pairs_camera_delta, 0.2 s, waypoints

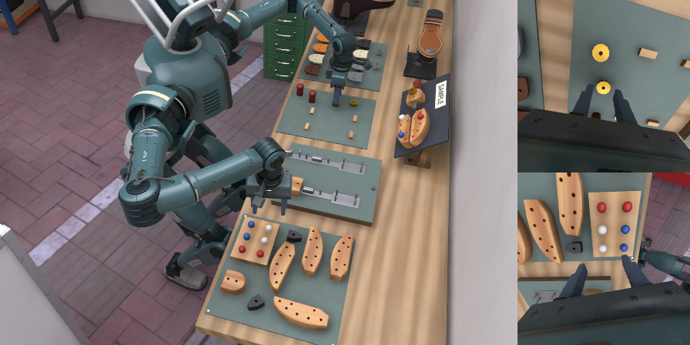R 27 97 1210, 1 67 74, -100 -5 6, 63. L 275 -267 1612, 1 67 74, -28 71 -64, 37. Base. Camera 1058, -1 -67 -74

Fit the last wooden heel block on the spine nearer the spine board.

R: position x=-21 y=+28 z=-24 rotation rx=+0.2 ry=+15.4 rz=+17.8 | L: position x=+0 y=+0 z=+0 rotation rx=-0.7 ry=+0.3 rz=-0.3 | base forward=+0 left=+0 turn_left=+0.1
